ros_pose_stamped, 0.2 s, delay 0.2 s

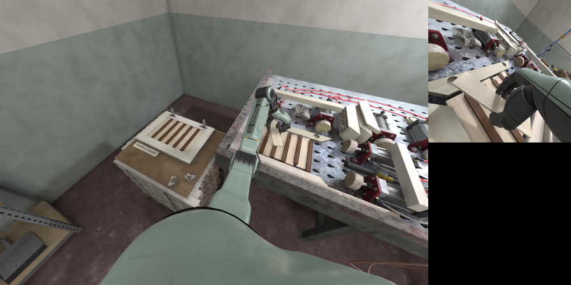R 590 -517 888, 0 0 -100, -33 -95 0, 45, tips 20 26 148, 31 89 150, 9 89 149, -13 52 68. Base. Head -15 50. Camera 105 -20 1479, 62 -17 -77, -26 -97 0
pose: {position: {x: 0.5904, y: -0.5174, z: 0.8877}, orientation: {x: -0.986, y: 0.166, z: 0.001, w: 0.002}}
gripper: {position: 0.0445}
thumb: {thumb_x: 0.0203, thumb_y: 0.0257, thumb_z: 0.1481}
index: {index_x: 0.0308, index_y: 0.0893, index_z: 0.1496}
middle: {middle_x: 0.0085, middle_y: 0.0893, middle_z: 0.1493}
ring: {ring_x: -0.0134, ring_y: 0.0520, ring_z: 0.0677}
base: {forward: 0.0000, left: 0.0000, turn_left: 0.000}
head: {pan: -0.262, tilt: 0.874}

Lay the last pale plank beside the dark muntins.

pose: {position: {x: 0.5047, y: -0.5986, z: 0.8770}, orientation: {x: -0.969, y: 0.246, z: 0.001, w: 0.000}}
gripper: {position: 0.0300}
thumb: {thumb_x: 0.0203, thumb_y: 0.0367, thumb_z: 0.1461}
index: {index_x: 0.0297, index_y: 0.0842, index_z: 0.1490}
middle: {middle_x: 0.0083, middle_y: 0.0842, middle_z: 0.1482}
ring: {ring_x: -0.0134, ring_y: 0.0521, ring_z: 0.0677}
